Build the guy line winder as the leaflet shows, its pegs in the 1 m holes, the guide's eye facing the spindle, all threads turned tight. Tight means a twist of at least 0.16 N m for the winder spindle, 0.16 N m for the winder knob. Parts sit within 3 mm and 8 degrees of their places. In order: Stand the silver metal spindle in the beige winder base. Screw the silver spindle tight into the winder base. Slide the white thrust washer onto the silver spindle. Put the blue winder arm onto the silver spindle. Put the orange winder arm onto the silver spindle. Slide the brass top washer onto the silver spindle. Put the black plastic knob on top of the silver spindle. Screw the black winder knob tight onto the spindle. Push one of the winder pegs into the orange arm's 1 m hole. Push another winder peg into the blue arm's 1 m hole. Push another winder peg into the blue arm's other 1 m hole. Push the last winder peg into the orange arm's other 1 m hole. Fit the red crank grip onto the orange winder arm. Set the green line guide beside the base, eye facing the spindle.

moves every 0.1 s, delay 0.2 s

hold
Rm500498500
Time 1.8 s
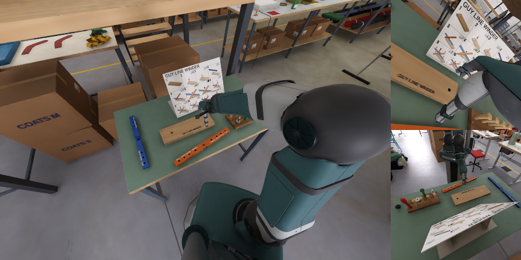C557 R509645369499600500472500596096t515488623i521606624m504606625e541537277 E519557

Ri498500500m500481499
Ri496500500m500456485
Ri495500500m501444462
Rm502458456
Ri498500500m502481468
hold
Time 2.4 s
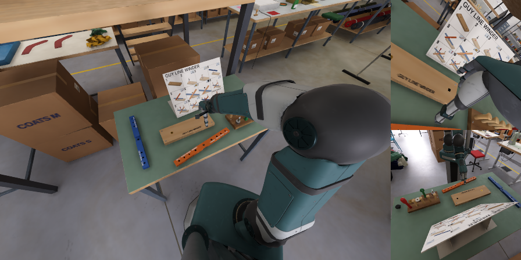C557 R509645369499600500472500596073t515488623i517605624m505548592e541537277 E519557

Rm501499493
Rt500501500i499499500m500500495
R497502502500502502500t500503501i500496501
R492505505501505505500t500512503i500488503m500500497
R488507507502507507500t500503501i500498501m500500499
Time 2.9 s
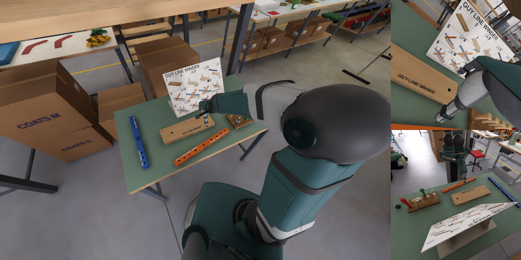C557 R508645369498600500473500596069t515489623i515603624m506544575e541537278 E519557

R485508508502508509500t500502500i499500500
R484509509502508510500t500501500i500499500
R484510509503508510500t500510502i500488502m500500499
R484510509502508511500t500502500i500498500m500500501
R484509508502508511500t500511501i500490501m500500499
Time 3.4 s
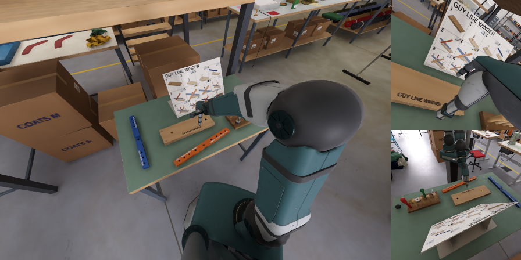C557 R500650374482598505488493599058t515497625i515595626m506544573e538540284 E519557

R484510508502508511500t500498498i500502498m500500501
R485510509502507511500t500499499i500500499
R485510509501507511500t500498499i500502499
R484510509501507511500t500501500i500501500
R484510509501507512500t500509501i500491501m500500499
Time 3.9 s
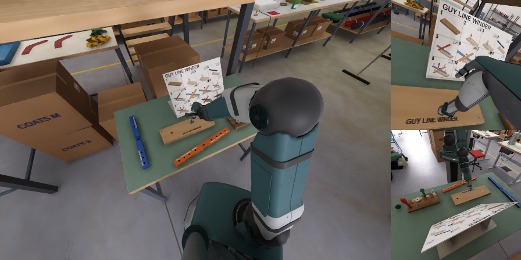C557 R491655379463592511504490599053t515500625i515592626m506543574e533544291 E519557

R484510509501507512500t500503500i500496500m500500501
R485510508501507512500t500502499
R484510508501506512500t500501499i500500499m500500501
R484510509501506512500t500502499i500498499
R485511509500506512500t500505500i500496500
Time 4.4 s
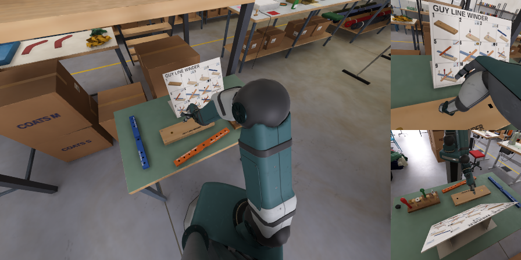C557 R481660384446582518519491598045t516505624i515587626m506543575e528551298 E519557

R485511509500506513500t500505500i500495500
R484510509500506513500t500505500i500494500
R484512510500505512500t500505500i500495500
R484515512500504511500i500495500
R487515513500503508500t500504500
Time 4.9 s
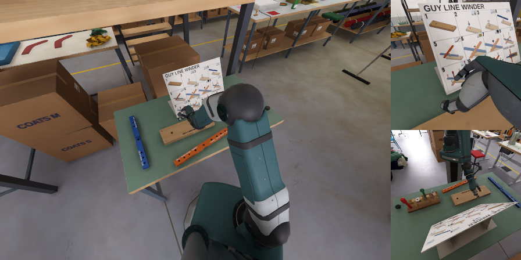C557 R472666390431568524531498595035t516511624i515580625m506543575e522559306 E519557

R492513512t500504500
R496508508t500502500i500496500m500500499
R499504503t500511499i501488498m500500497
Rt500504500i500496500m500500499
Rt500499500i500504500m500500501
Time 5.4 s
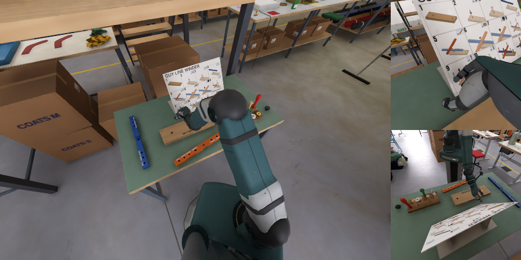C557 R467671395427563526533500594026t515517624i516573625m506543574e519566311 E519557

hold
hold
R499499502t500499500
R498499506
R496500509
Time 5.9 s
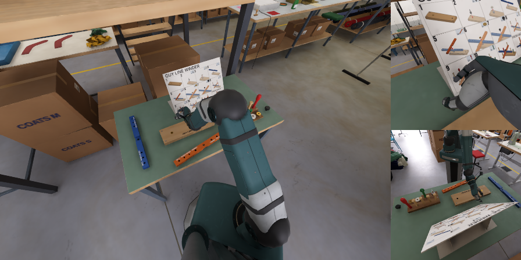C557 R467671395427563526533500594028t515517624i515577625m506543574e519567311 E519557

R496500510
R494500511
R492499513
R490500515
R490500516
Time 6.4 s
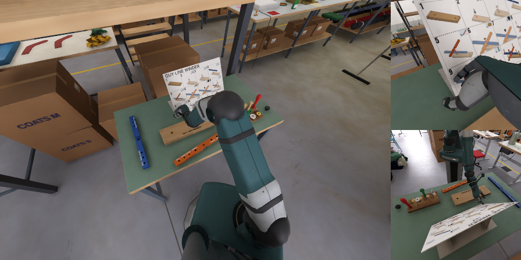C557 R464671401427563526533500594028t515517624i515576625m506543574e518570313 E519557

R490500516500500500500
R490500515
R491500513i499501500
R494500510500500500500
R497499506i499501501
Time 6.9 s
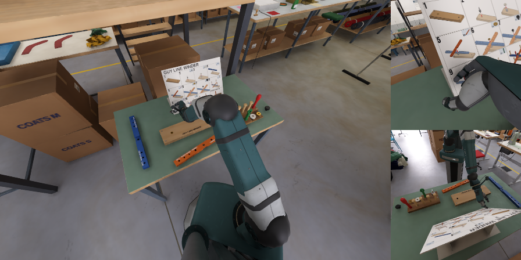C557 R458671409426563525533500595028t515517624i515576625m506543574e516575316 E519557

R499499503i500502501
R500500501
hold
hold
R502498497
R503495492
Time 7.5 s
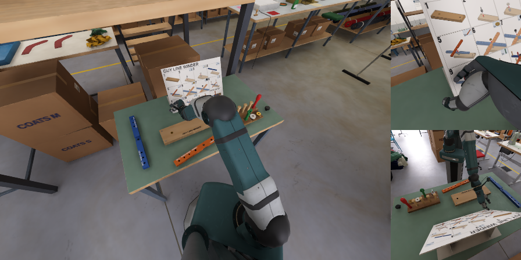C557 R457671411426563525533500595028t515517624i515577626m506543574e516576316 E519557

R506491485i500500499
R510490478
R513492474
R514497473
R512499477i500499500
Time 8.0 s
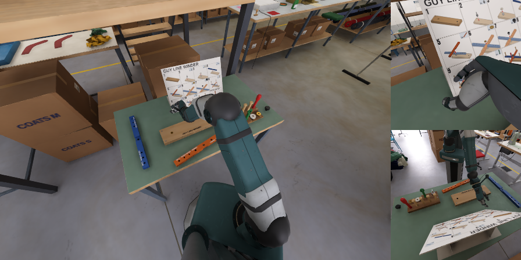C557 R461668403426563525533500595028t515517624i515577625m506543574e518568312 E519557

R508500484
R503500491
R500500497
hold
R500500500
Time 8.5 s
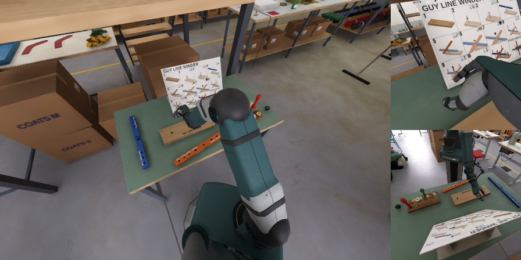C557 R466667394426563525533500594028t515517624i515576625m506543574e519564309 E519557

hold
B497500505
B488500517
B475499533
R498498497 B464499548
B456498558
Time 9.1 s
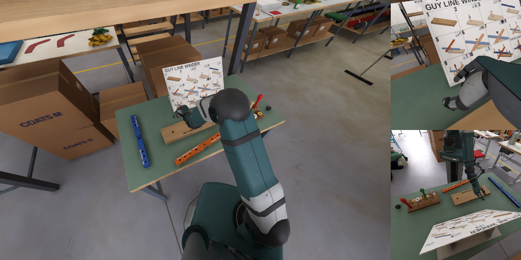C557 R465668394426563525533501595028t515517624i515576625m506543574e517564305 E519557

R500500500 B451497566
R500500499 B448497569
B449497568
B453497563
R501500501500500500500 B460498554
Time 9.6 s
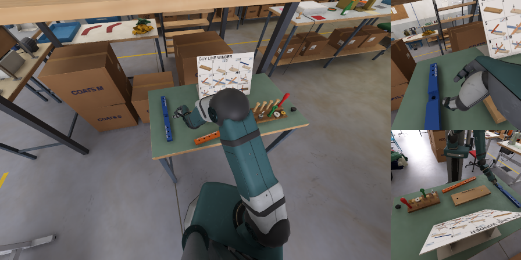C557 R465667394426563525532500595028t515517624i515576625m506543574e517564306 E519557

R501500501 B469499539
B480499525
B494500511
R501501502500500500500 B508500508
B523500516
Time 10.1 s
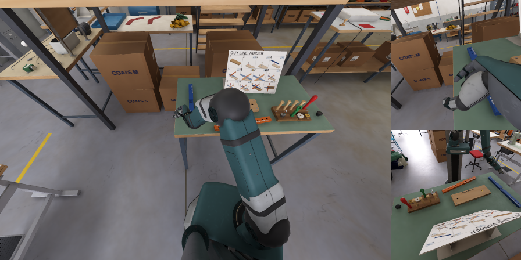C557 R466667394427563525533500595028t515517624i515576625m506543574e520564310 E519557

B537500528
B548501537
R499501501 B555502545
R499500500 B559502547
B558502545
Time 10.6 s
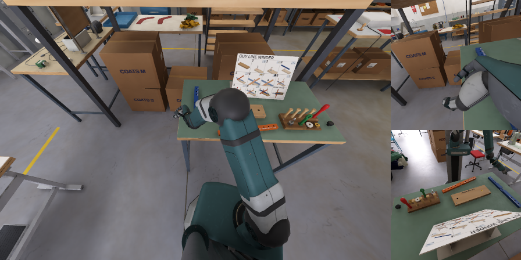C557 R466667394427563525533500595028t515517624i515576625m506543574e519564312 E519557

B554502542
B546501536
B535501526
B521500516
R501499499
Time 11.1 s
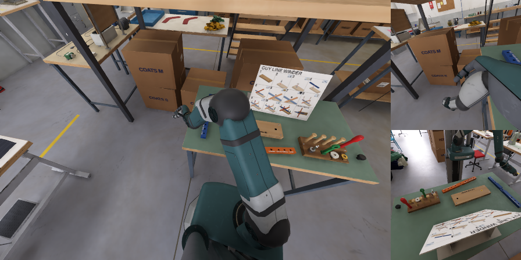C557 R465667394427563525532500595028t515517624i515576625m506543574e519564310 E519557

hold
hold
hold
hold
hold
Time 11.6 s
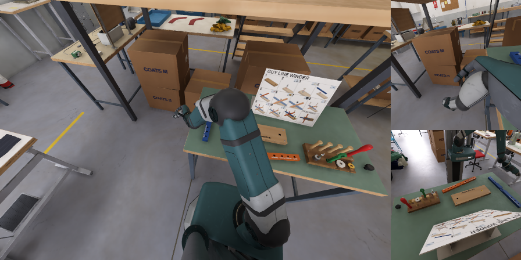C557 R466667394427563525533500595028t515517624i515576625m506543574e519564309 E519557

hold
hold
E495499
E475494
E443487
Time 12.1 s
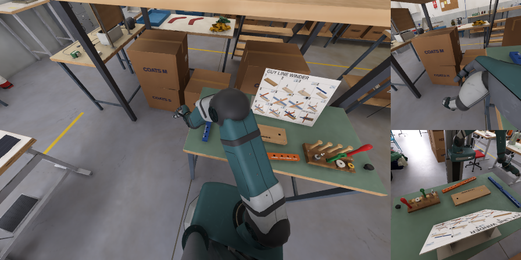C557 R465667394426563525532500595028t515517624i515576625m506543574e519564309 E519557

E410480
E386475
E378473
E386475
E412480
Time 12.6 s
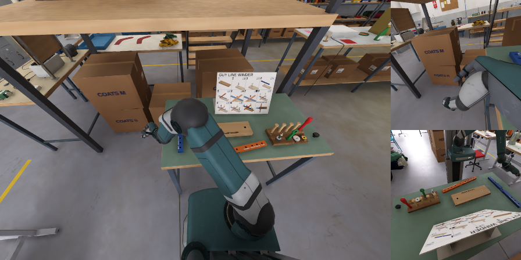C551 R398669362423563490487500599028t515517624i515576625m506543574e484565309 E492551

E447488
hold
hold
hold
hold
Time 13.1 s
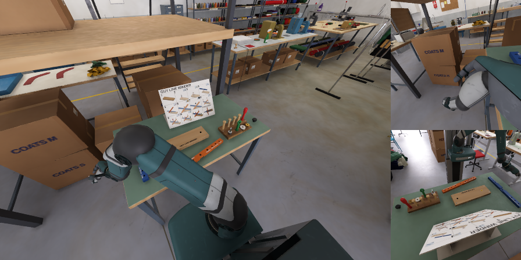C547 R364670324430563467458500591028t515517624i515576625m506543574e462567300 E475547

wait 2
R507499504501501499500
R515499509
R525498515502502498500
R533498520503503497500
R540497524503504496500
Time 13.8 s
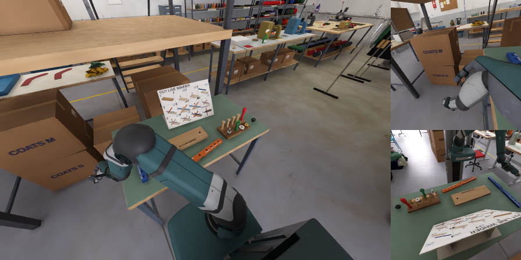C547 R368670327430564469459499591028t515517624i515576625m506543574e465564302 E475547

R544497527503505495500
R546498528503505495500
R546498527503506495500
R546497527503506495500
R546497527503506495500
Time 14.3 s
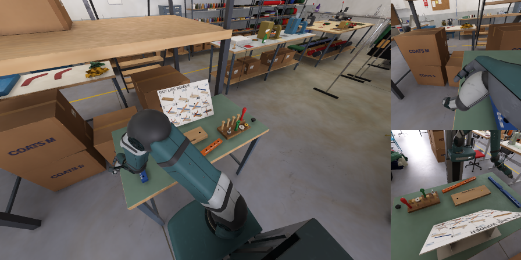C547 R391669341433571479467497594028t515517624i515576625m506543574e476556306 E475547

R546497528502507494500
R546498528502507494500
R547498527502507494500
R548497526502507495500
R548497526502508495500
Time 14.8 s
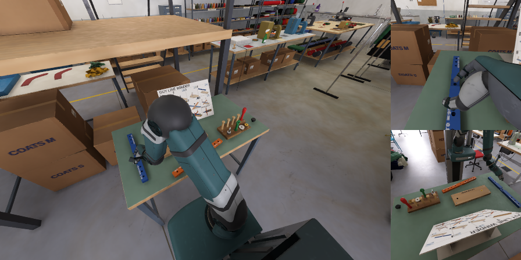C547 R416667355438578490478495597028t515517624i515576625m506543574e488550310 E475547

R548498526501508494500
R549498525501508494500
R549497525501509494500
R550497525501509494500
R550497524500509494500
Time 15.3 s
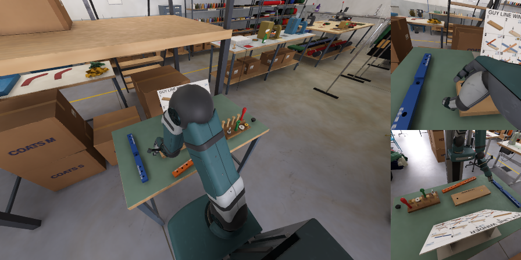C547 R441666369445584501492494599028t515517624i515576625m506543574e500545311 E475547

R551498524500509494500
R551498523500509494500
R552497523500509494500
R552497522499510495500
R553498521499510495500
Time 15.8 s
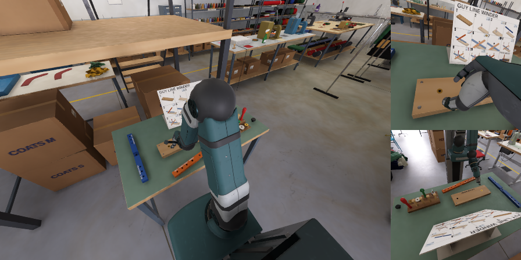C547 R467665381455589509508494600028t515517624i515576625m506543574e510543311 E475547

R553498521499509494500
R553497521499509494500
R553497520498509495500
R553498519498509495500
R554497519498509495500
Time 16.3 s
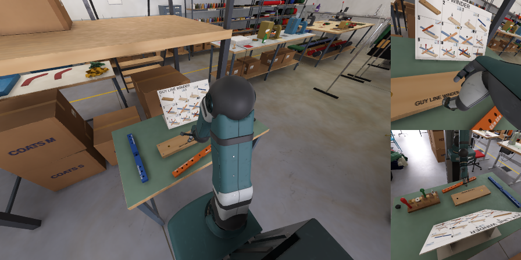C547 R494664392465593514524495597028t515517624i515576625m506543574e519542312 E475547

R554498518498508495500
R555498518498508495500
R555497518497508496500
R555497517497508496500
R555498516497507496500
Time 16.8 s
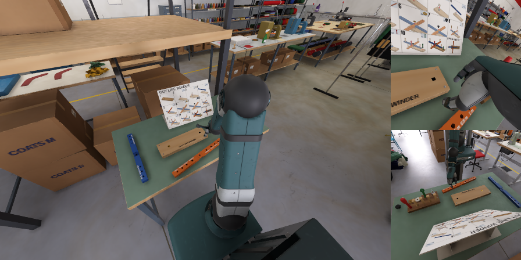C547 R522663401474596514538496592028t515517624i515576625m506543574e527543315 E475547

R555498516497506496500
R555497517497506496500
R554498516497505496500
R548502513497504497500
R538506511498503498500
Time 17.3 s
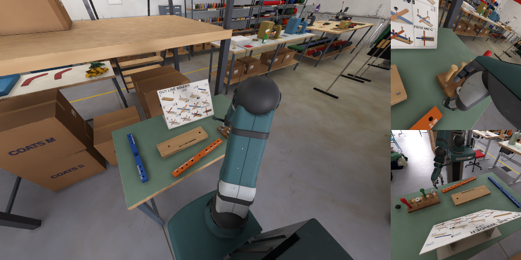C547 R550661411482598511549499587028t515517624i515576625m506543574e535546320 E475547

R522511507499502499500
R508513503
R501508500
hold
hold
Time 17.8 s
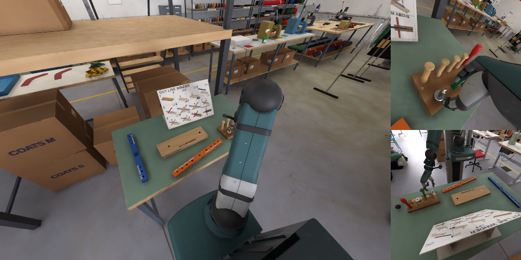C547 R563666415485598509552501585028t515517624i515576625m506543574e540551326 E475547

hold
R499507500500499500500
R497514501
R496518501500499500500
R496519501
